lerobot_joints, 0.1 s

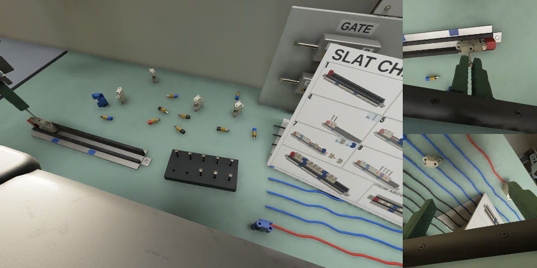R joints -7 79 59 107 88 -115 -51, 337 -574 157, 1 1 -100, -86 51 0, 110. L joints 109 97 -72 109 95 -99 -7, 356 549 125, -1 -1 -100, 34 94 -1, 7. Torso joints 393. Base. Head 17 54. Camera 189 22 436, 56 17 -81, 30 -95 0
{"right_j1.pos": -6.8, "right_j2.pos": 78.8, "right_j3.pos": 59.4, "right_j4.pos": 106.6, "right_j5.pos": 88.1, "right_j6.pos": -115.1, "right_j7.pos": -51.4, "right_grip.pos": 100, "left_j1.pos": 109.4, "left_j2.pos": 97.3, "left_j3.pos": -72.1, "left_j4.pos": 109.1, "left_j5.pos": 94.7, "left_j6.pos": -98.9, "left_j7.pos": -7.5, "left_grip.pos": 6, "t1.pos": 392.7, "forward.pos": 0.0, "left.pos": 0.0, "turn_left.pos": 0.0, "pan.pos": 17.3, "tilt.pos": 54.4}

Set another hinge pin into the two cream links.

{"right_j1.pos": -6.8, "right_j2.pos": 78.8, "right_j3.pos": 59.4, "right_j4.pos": 106.6, "right_j5.pos": 88.1, "right_j6.pos": -115.1, "right_j7.pos": -51.4, "right_grip.pos": 100, "left_j1.pos": 109.8, "left_j2.pos": 97.4, "left_j3.pos": -72.3, "left_j4.pos": 108.7, "left_j5.pos": 94.7, "left_j6.pos": -98.8, "left_j7.pos": -8.0, "left_grip.pos": 0, "t1.pos": 392.5, "forward.pos": 0.0, "left.pos": 0.0, "turn_left.pos": 0.0, "pan.pos": 17.3, "tilt.pos": 54.2}
